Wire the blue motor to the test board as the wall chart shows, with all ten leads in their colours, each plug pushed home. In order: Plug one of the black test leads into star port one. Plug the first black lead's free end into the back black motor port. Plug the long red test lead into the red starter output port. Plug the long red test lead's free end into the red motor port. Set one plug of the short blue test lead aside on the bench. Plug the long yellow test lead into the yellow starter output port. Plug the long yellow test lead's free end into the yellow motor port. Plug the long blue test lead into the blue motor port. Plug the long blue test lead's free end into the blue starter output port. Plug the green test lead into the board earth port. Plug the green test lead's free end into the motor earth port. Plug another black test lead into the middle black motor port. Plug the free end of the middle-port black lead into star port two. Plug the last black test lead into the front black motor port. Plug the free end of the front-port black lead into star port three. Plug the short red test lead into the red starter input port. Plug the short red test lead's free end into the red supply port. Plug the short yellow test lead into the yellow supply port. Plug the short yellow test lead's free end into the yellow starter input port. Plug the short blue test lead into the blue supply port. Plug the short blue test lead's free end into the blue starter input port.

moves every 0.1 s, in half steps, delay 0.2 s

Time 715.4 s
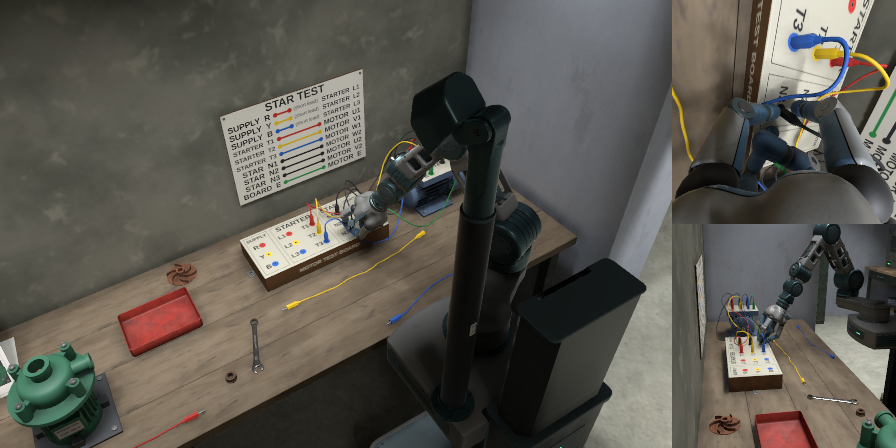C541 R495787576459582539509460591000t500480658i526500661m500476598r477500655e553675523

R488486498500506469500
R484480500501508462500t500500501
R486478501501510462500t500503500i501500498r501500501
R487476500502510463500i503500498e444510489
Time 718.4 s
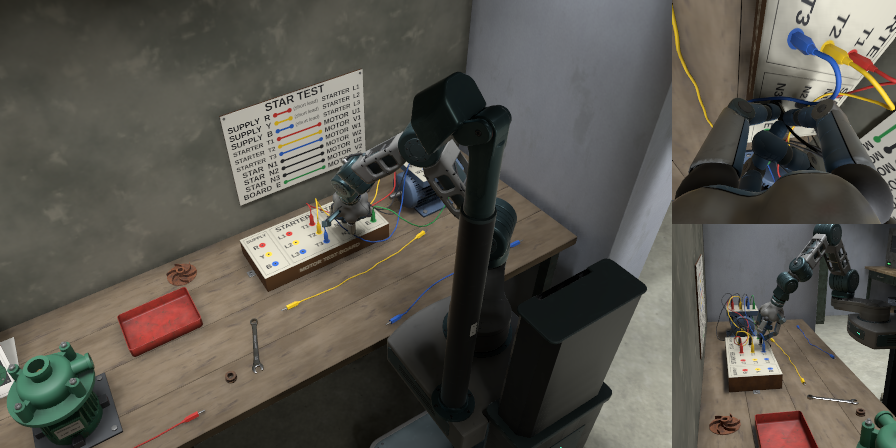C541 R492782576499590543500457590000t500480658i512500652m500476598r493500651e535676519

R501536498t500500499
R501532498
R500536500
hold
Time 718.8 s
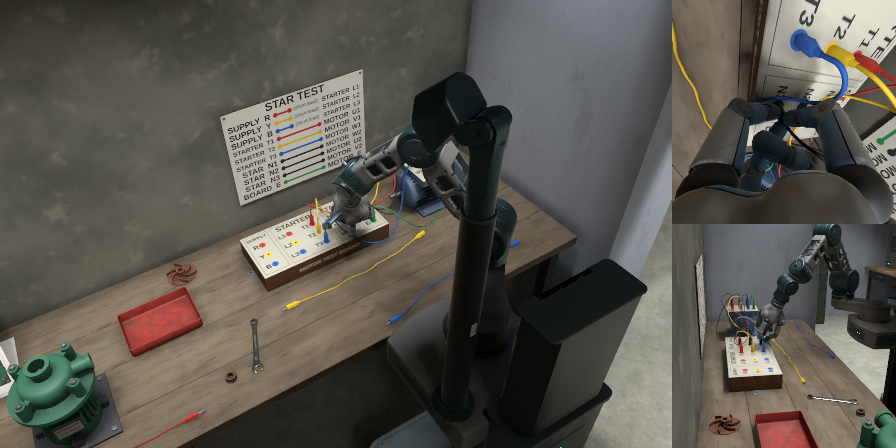C541 R492784576499590544501456590000t500480658i512500651m500476598r493500649e534676519

Rt500500501
R501528498
R501520498t500500501
R501514498
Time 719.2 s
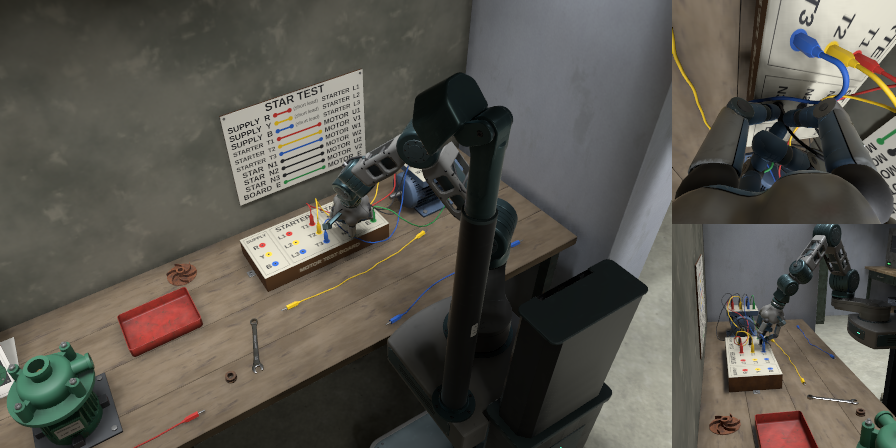C541 R492784576499590544501456590000t500480658i512500651m500476598r493500649e534677520

R501508498
hold
R498510499
hold
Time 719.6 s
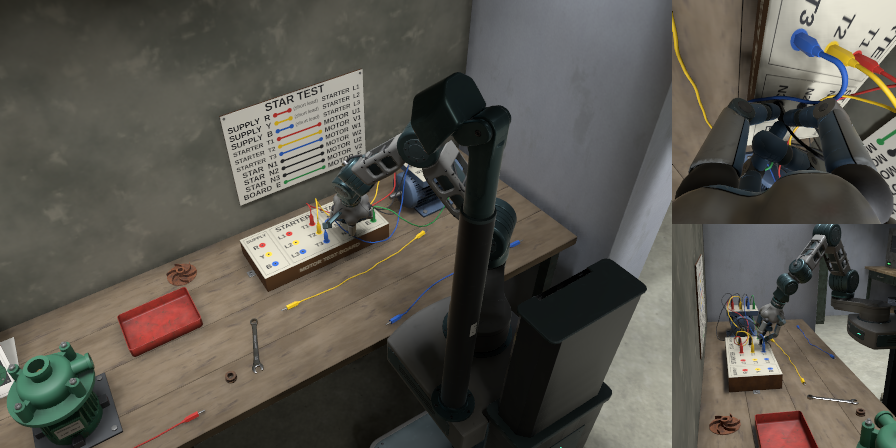C541 R492784576499590543500457590000t500480658i512500651m500476598r493500650e535676519

hold
Rt500487499i507500499r492500500
Rr493500500
Rt500489499i507500499r493500499
Rt500495500i507500499r491500501
Ri506500502r490500504
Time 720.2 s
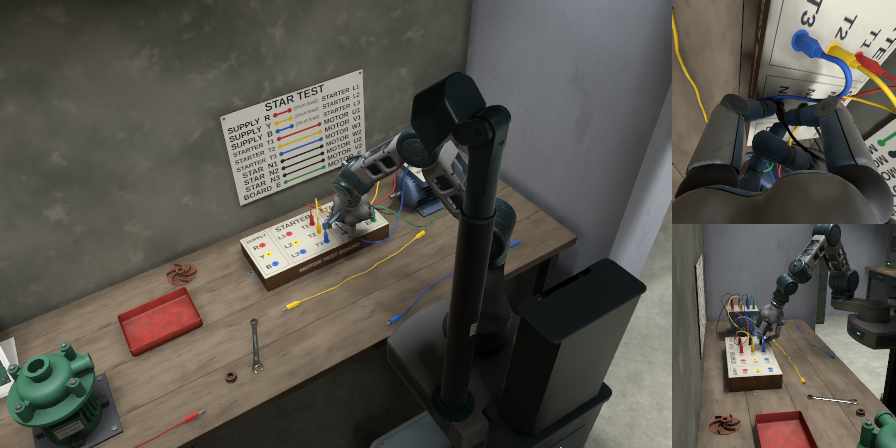C541 R492785576500591542500458591000t500470657i516500650m500476598r489500649e534676520

Ri500500503r497500504
R500500500i494500501r503500502
Ri494500501r504500502
Ri497500502r502500502
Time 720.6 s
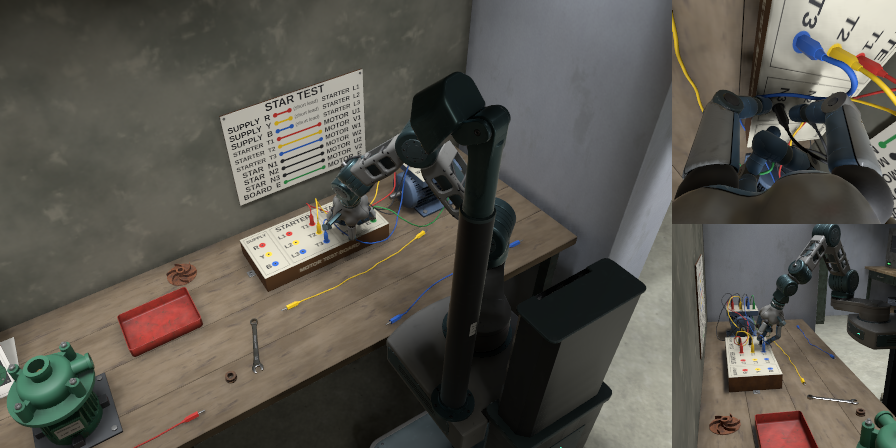C541 R492785576500591542500458591000t500465657i522500652m500476598r480500652e534677520

Rr499500503
Ri501500503r497500503
Ri503500503r497500503
R500498500498500499500i503500503
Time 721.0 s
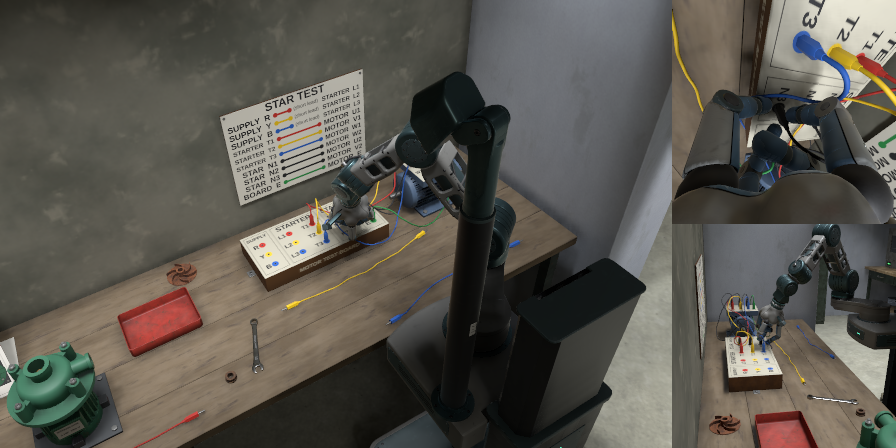C541 R492785576500591542500458591000t500465657i517500654m500476598r482500656e534677520

R501486498496500499500
R500474497490500499500
R500478497492500501500
hold
R500498500
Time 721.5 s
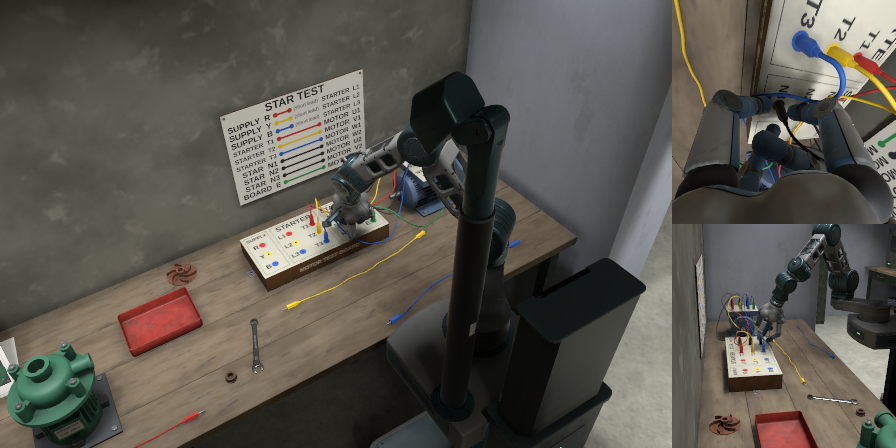C541 R492782576500592539500461592000t500465657i520500657m500476598r480500658e536675520

hold
R500500500
R500502500
hold
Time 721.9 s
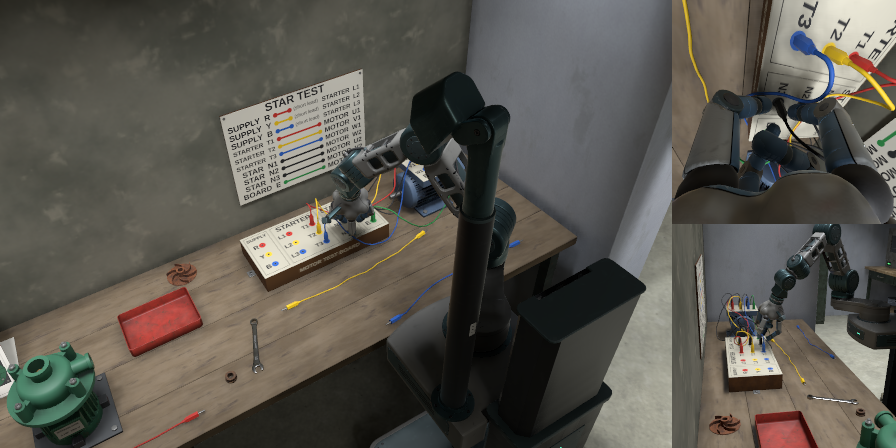C541 R492781575500593538500462593000t500465657i520500657m500476598r480500658e537675520

R500480497494500501500
R499450494484500500500
R501422490479500500500
R502408486474500499500
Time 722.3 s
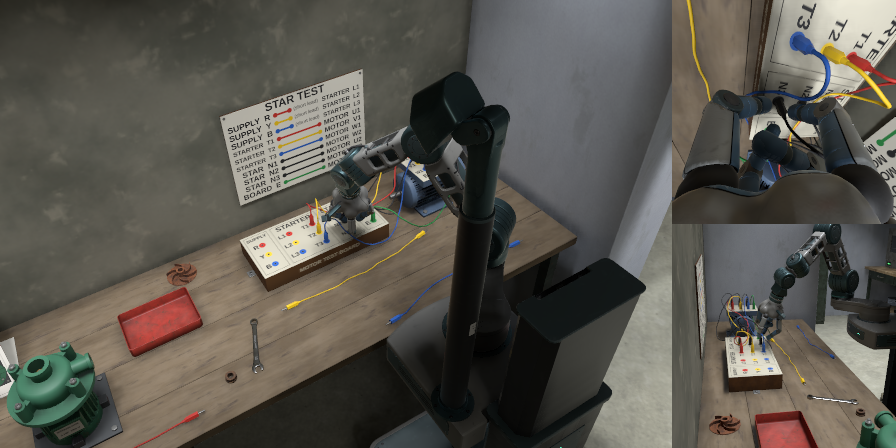C541 R492778575500594535500465594000t500465657i520500657m500476598r480500658e537674520

R508402478474500499500
R516402469474500499500
R525406458474500499500
R530412449476500498500
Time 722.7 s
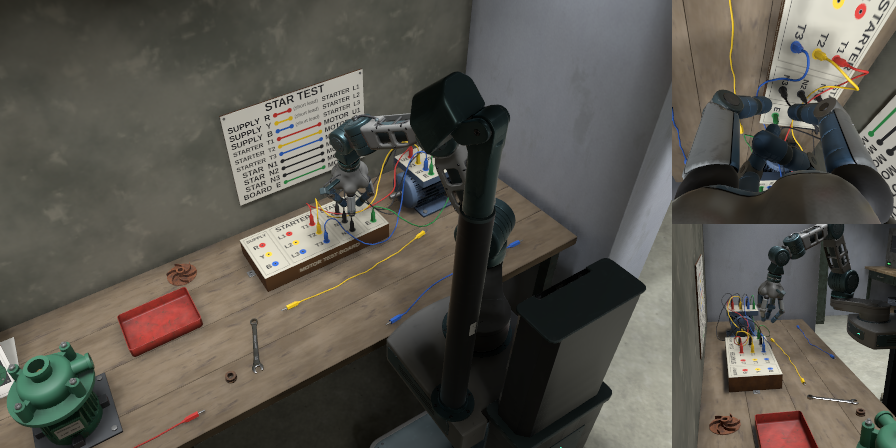C541 R493759571499598518500482598000t500465657i520500657m500476598r480500658e545669518

R528430453478500498500
R523450467483502499500
R514474483
R505490494496500499500
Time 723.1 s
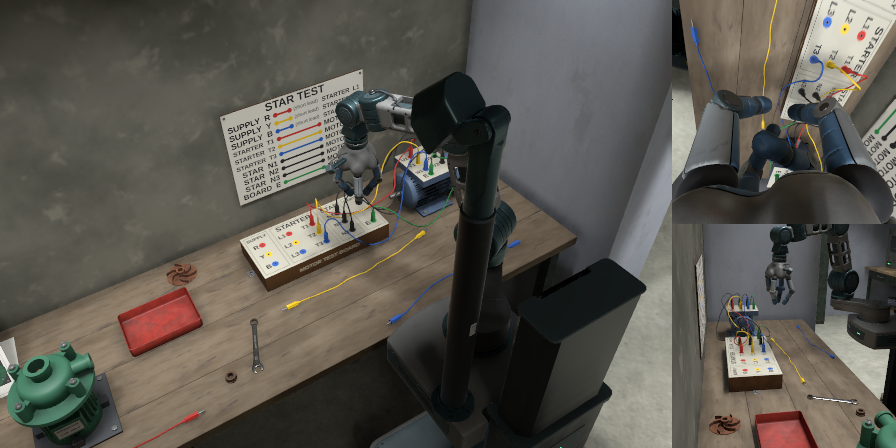C541 R498742560500600503499497600000t500465657i520500657m500476598r480500658e554665514

hold
hold
R484506484500492500500
R467510465500484500500
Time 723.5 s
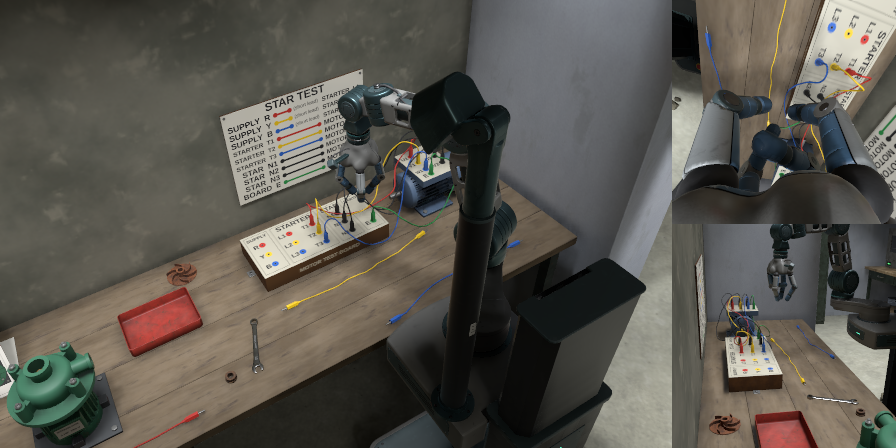C541 R499740559500600500500500600000t500465657i520500657m500476598r480500658e555665514

R448514444500474500500
R436516431500468500500
R429520423500464500500
R425520422500464500500
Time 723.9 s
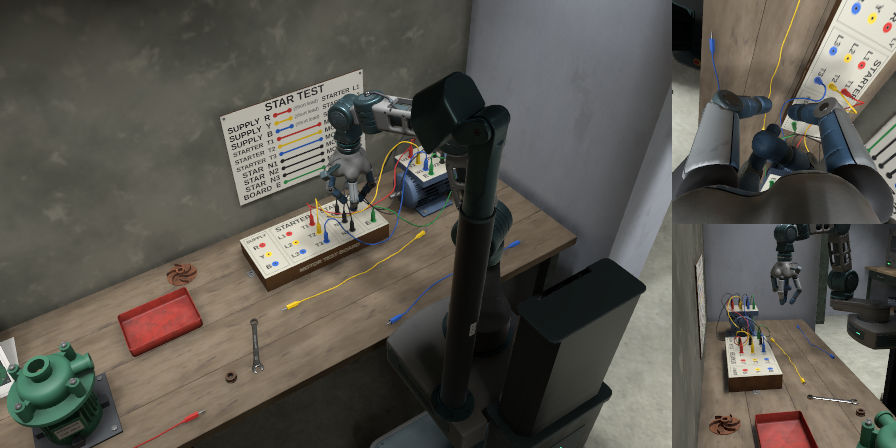C541 R491742550500600500485500599000t500465657i520500657m500476598r480500658e553665513

R426520423498464499500
R429520423500462500500
R428518421499462502500e451514490
R428518421499464502500
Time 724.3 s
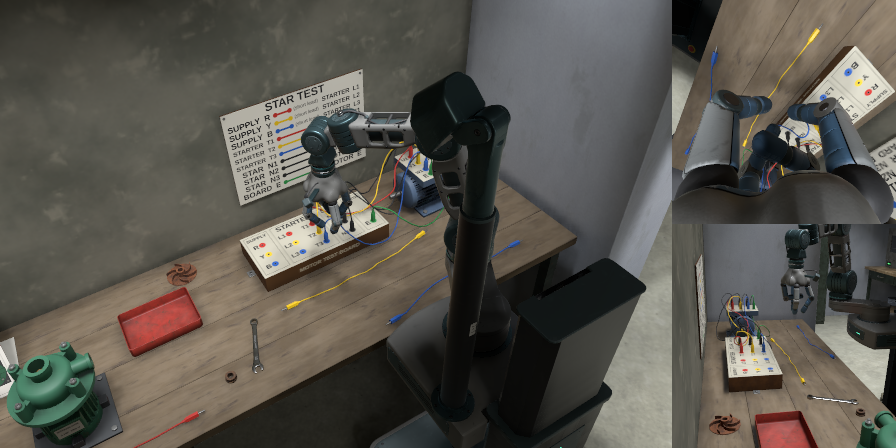C541 R476746534501600500459500591000t500465657i520500657m500476598r480500658e543665510

R431520424500464500500
R426520423500464500500
R428520421499464502500
R429520423499464502500
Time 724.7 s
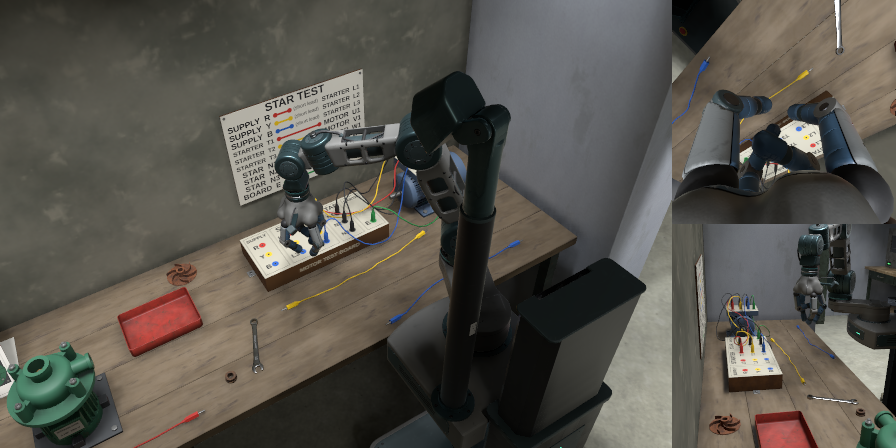C541 R460751517501600500436500577000t500465657i520500657m500476598r480500658e531668507

R429520423500462500500
R426520423500462500500
R428520424499464502500
R429520423499464502500
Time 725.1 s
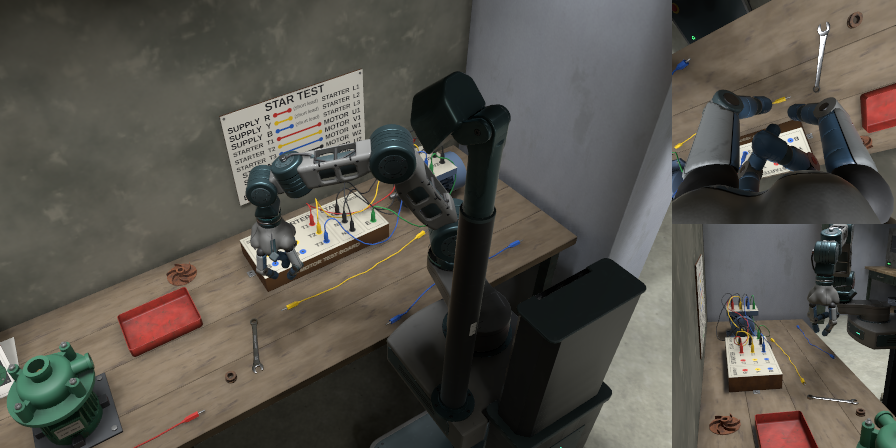C541 R445755500501600500417501556000t500465657i520500657m500476598r480500658e516672502

R429520423500464503500
R428520421502464501500
R429518423502464501500e432544454
R429520423499464502500e431546455
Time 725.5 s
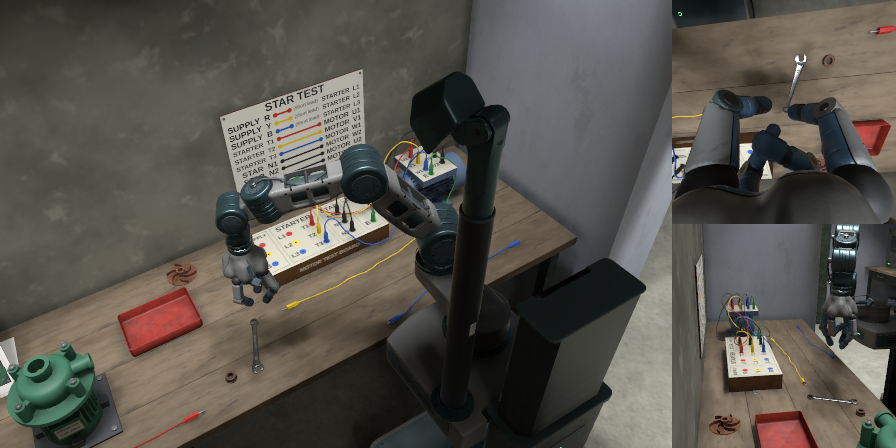C541 R429759484501600500405501532000t500465657i520500657m500476598r480500658e501678494

R429520423499464502500
R426520423500464503500
R428520421500464503500
R429520423499464502500
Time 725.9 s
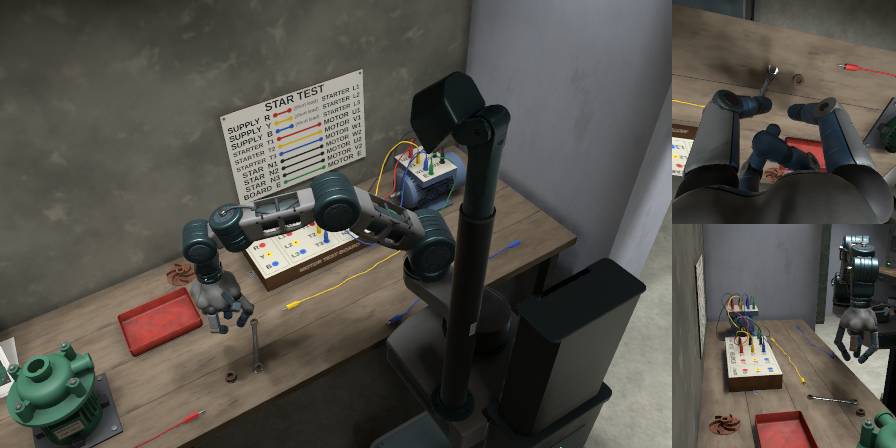C541 R414763467501600500400501506000t500465657i520500657m500476598r480500658e485687483

R429522425500464500500
R431526427502462501500
R440540434500462503500
R451556446500464503500
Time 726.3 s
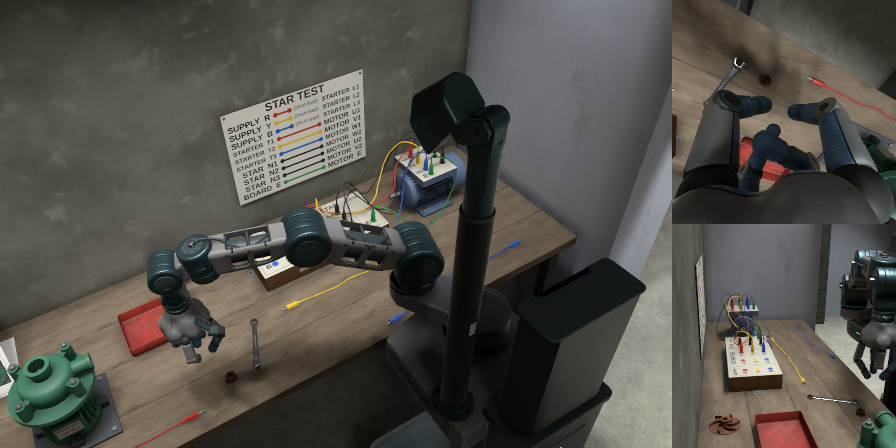C541 R398768451502600500402502479000t500465657i520500657m500476598r480500658e470698470

R460576461500466503500
R469588469500466503500
R480574481500472503500
R488550490500482503500
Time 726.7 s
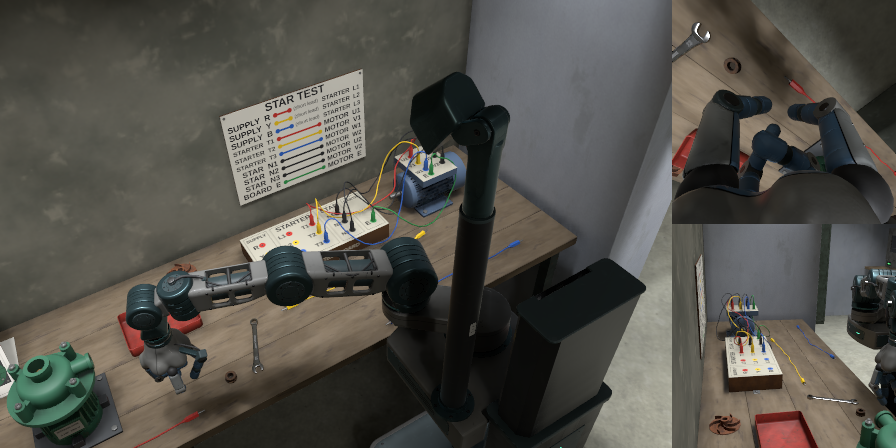C541 R389781440501600500412501453000t500465657i520500657m500476598r480500658e459712457

R493524496499492502500
hold
R499500502
hold
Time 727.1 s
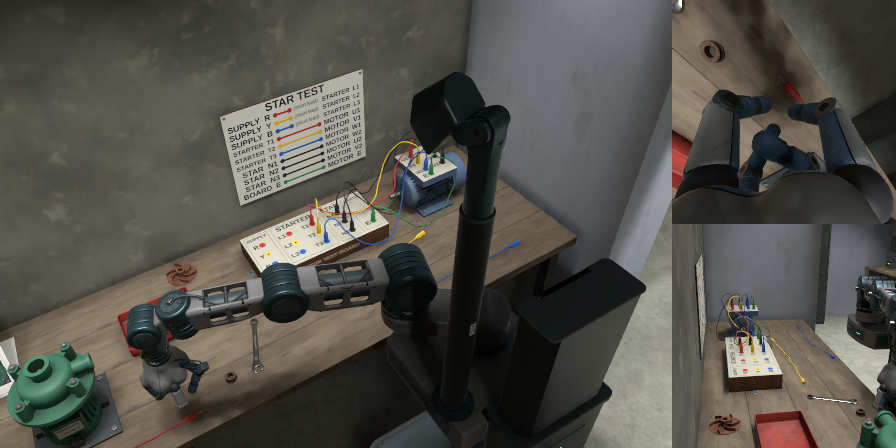C541 R386790438500600500418500443000t500465657i520500657m500476598r480500658e457721453

hold
hold
hold
R509512489503504497500
R517528480505506494500
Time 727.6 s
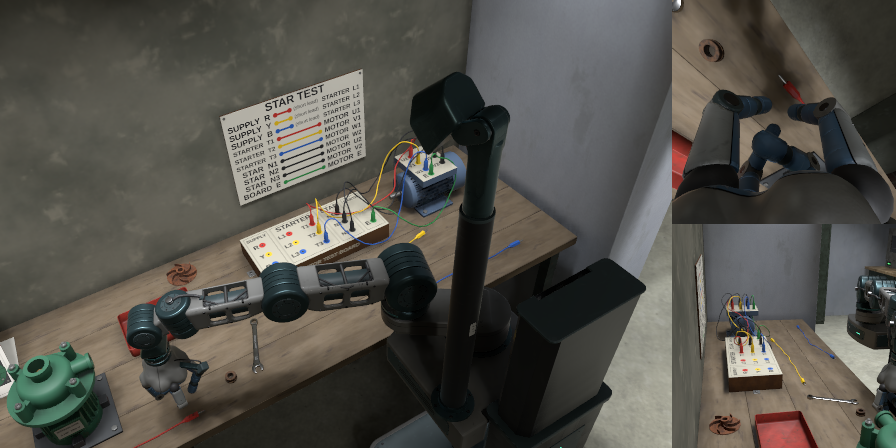C541 R386790438500600500418500443000t500465657i520500657m500476598r480500658e457721453

R520542473506508492500
R519546477506508492500
R514540486504506495500
R505530494
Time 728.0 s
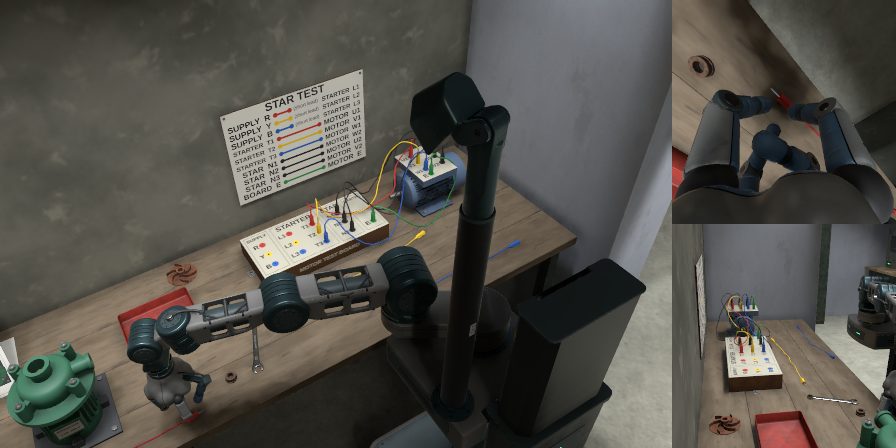C541 R390797434505600503415506447000t500465657i520500657m500476598r480500658e457723448

R500520503
R500514500
R501510498
R500508500
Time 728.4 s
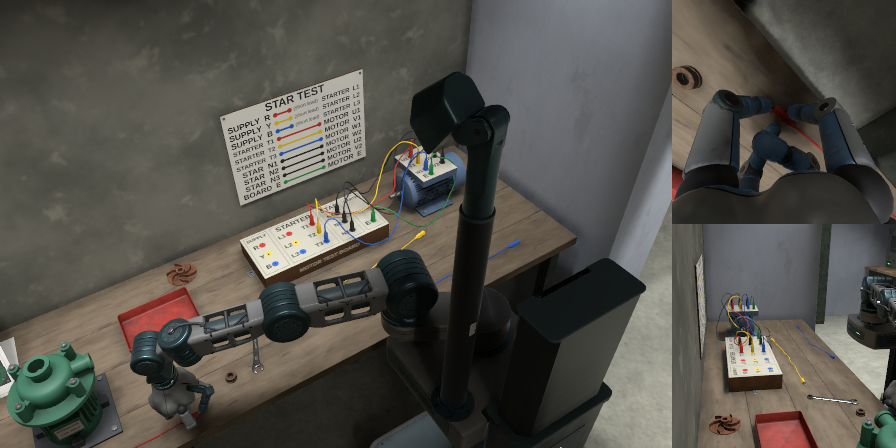C541 R391803433506600504414507449000t500465657i520500657m500476598r480500658e457728445

hold
hold
Rt500501500
Rt500502500
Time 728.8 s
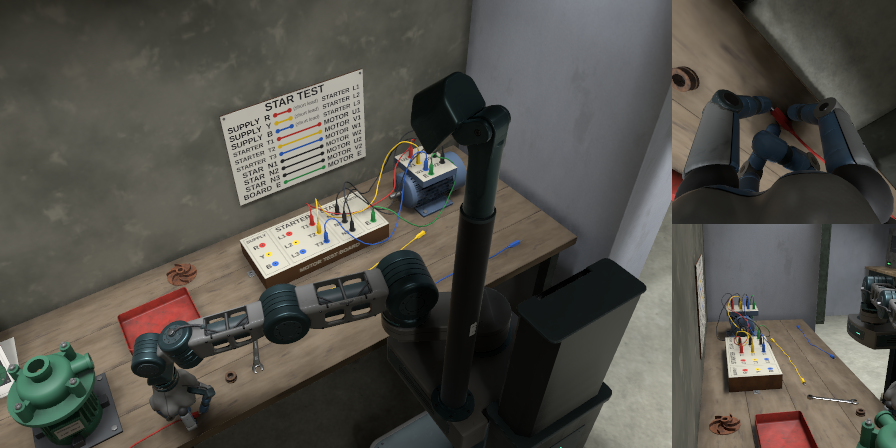C541 R391804433506600504414508449000t500465658i520500657m500476598r480500658e457728445

Rr501500500
Ri500500501
Ri495500501r507500500
Ri493500500r514500494
R499504502500500500500i493500500r514500494
Rt500499500i492500499r515500492
R499506502i491500498r515500491
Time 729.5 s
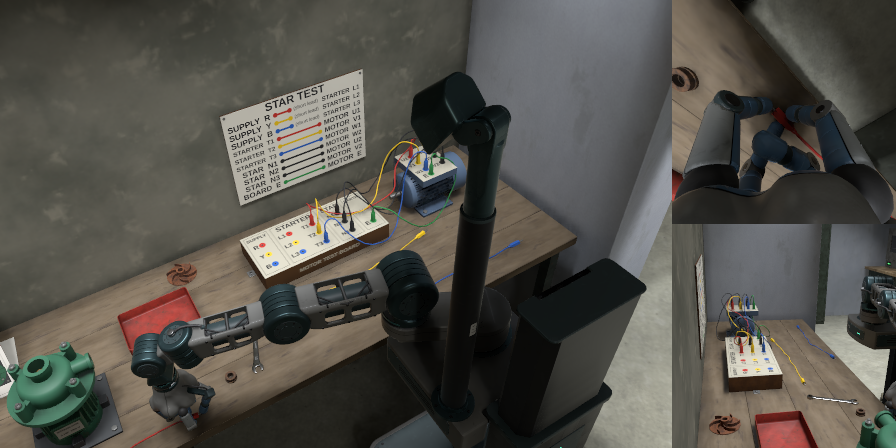C541 R391804432506600504414507449000t500466658i517500658m500476598r487500656e457728445

Ri490500495r515500490
Ri492500495r515500490
Ri494500496r515500490
Ri494500496r514500491
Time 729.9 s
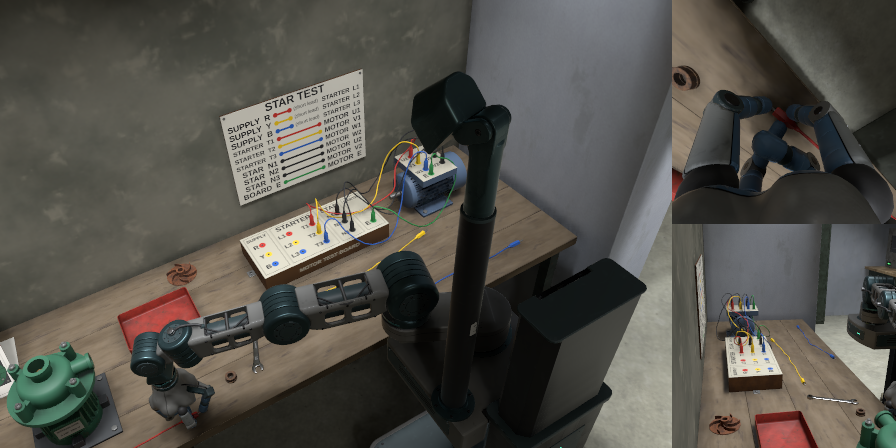C541 R391803433506600504414507449000t500465658i518500660m500476598r493500653e456729445

Ri492500495
Rt500499500i489500494
Ri485500493
Rt500499500
